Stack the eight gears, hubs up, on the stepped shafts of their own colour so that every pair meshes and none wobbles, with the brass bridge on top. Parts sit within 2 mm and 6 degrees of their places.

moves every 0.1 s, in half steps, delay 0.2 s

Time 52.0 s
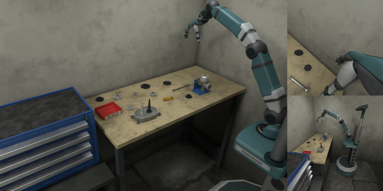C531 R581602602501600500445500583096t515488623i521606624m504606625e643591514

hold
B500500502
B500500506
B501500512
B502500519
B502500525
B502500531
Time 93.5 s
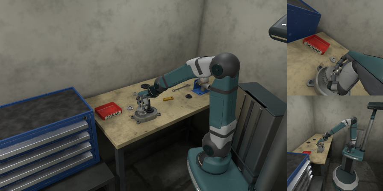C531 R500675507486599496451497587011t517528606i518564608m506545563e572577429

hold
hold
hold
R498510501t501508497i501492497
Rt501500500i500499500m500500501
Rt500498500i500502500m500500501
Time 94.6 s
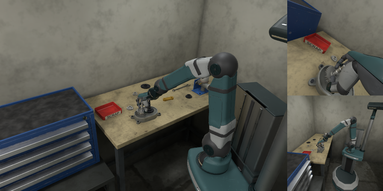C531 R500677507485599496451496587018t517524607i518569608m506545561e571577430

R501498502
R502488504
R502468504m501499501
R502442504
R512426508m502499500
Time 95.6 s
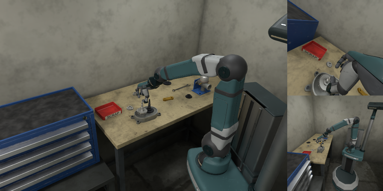C531 R503658509486599496454497589019t516523607i517570608m507544565e578576422

R598502572500528500500t501500500m500499505
R598504572502528499500
R597508570502526499500
R595518570502526499500m500500501
R594530569500526500500
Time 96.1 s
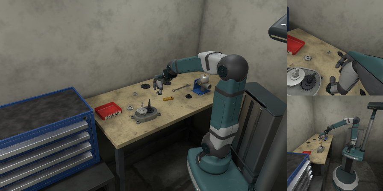C531 R528657528486599500479497598018t517523607i517570607m506543574e577576424

R594536567500524500500
R594540567502524499500
R594542567502522499500
R594542567502522499500
R593542565500520500500
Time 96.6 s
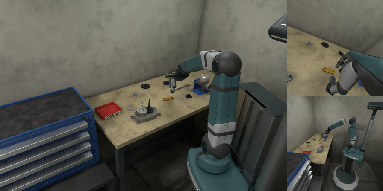C531 R549665544486599503499497600018t517523607i517570607m506543574e575578436

R592542563500520500500
R590544564502518499500
R581546559502516499500
R567550545502512499500
R546546531502508499500
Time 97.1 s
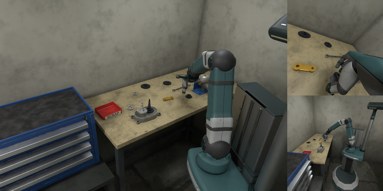C531 R571676560487599505516497599018t517523607i517570607m506543574e578582453

R526536515500504500500
R514522507500502500500
hold
hold
hold
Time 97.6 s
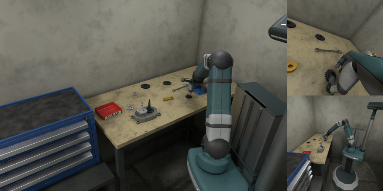C531 R579685566487599506522497598018t517523607i517570607m506543574e580586460

R500510500
R500518500
R500522500
R501520502
R501514502
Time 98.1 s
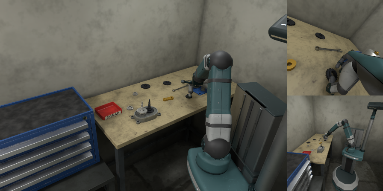C531 R579688566487599506522497598018t517523607i517570607m506543574e580587462

R500508500
hold
hold
Rt500505499i500495500
hold
Rt500502500
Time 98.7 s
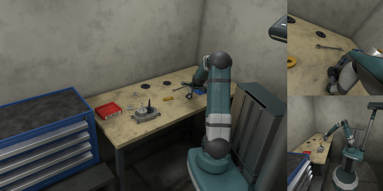C531 R579690566487599506522497598018t517523607i517570607m506543574e580587463

Rt500498500i501495500
Rt500499500i500498500
Rt500505498i501494497m500500498
Rt501511496i502491495m500500497
Rt501512496i502490495m500500497
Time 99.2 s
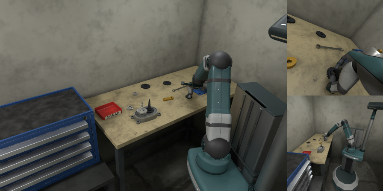C531 R579690566487599506522497598012t517527606i518564607m506543573e580587463

Rt501513495i502488494m500500497
R500492500t501513495i502487494m500500497
R500480500m500500497
R497460497m500500497
R487446490500498500500
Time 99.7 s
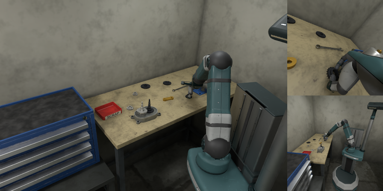C531 R579688566487599506522497598011t518528607i518564608m506544569e580587462

R462446471500492500500m500500497
R436454451500488500500
R422458440500484500500m500500497
R418460439500482500500
R415462438500482500500
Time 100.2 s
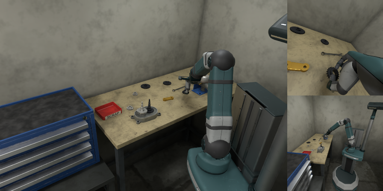C531 R568676557487599505514497599011t518528607i518564608m506544565e577581449

R415462438498480501500m500501499
R414462436498480501500
R413462437498478501500
R411462438498478501500
R411462438500478500500
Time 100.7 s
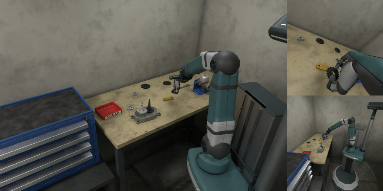C531 R548666541487599503496497600011t518528607i518564608m506545563e576577433

R409468434500476500500
R408474432498476501500
R406484433498474501500
R407492435498474501500
R419498441498476501500
